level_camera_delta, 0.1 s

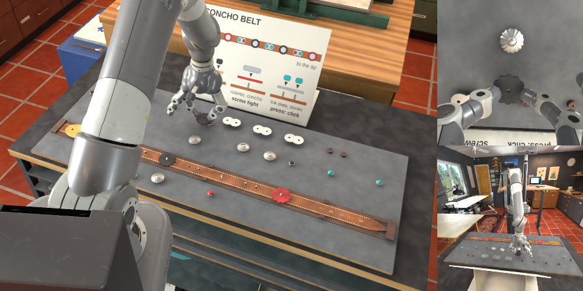R -40 891 982, 0 100 0, -93 0 37, 27, tips 0 -25 176, 30 99 175, 0 25 178, -30 97 175. Base. Camera 958, 0 73 69, 100 -1 0

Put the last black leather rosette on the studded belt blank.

R520499448500500500485t500506498i500496502m500490497r500498501 B500500500
